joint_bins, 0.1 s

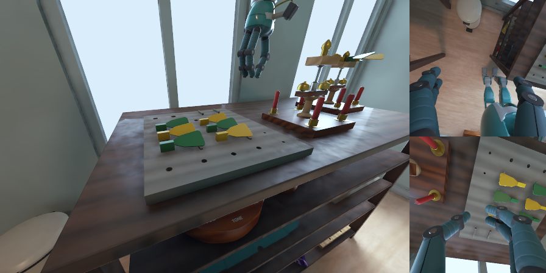R joints 110 102 -80 103 108 -90 -69, 449 -416 172, -2 4 -100, -8 100 5, 26, tips 0 -22 145, 12 22 147, -12 21 146. L joints 114 74 -53 98 -72 115 -33, 472 243 299, 0 0 -100, 0 -100 0, 126, tips 0 75 145, 12 -74 147, -12 -74 147. Torso joints 408. Base. Head -35 25. Camera 174 -53 169, 74 -52 -42, -57 -82 0

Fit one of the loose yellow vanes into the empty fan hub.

125 120 130 129 125 130 107 53 128 128 128 128 128 128 128 128 128 128 128 128 128 128 128 128 255 128 128 128 128 128 128 128 128 128 128 128 128 128 128 128
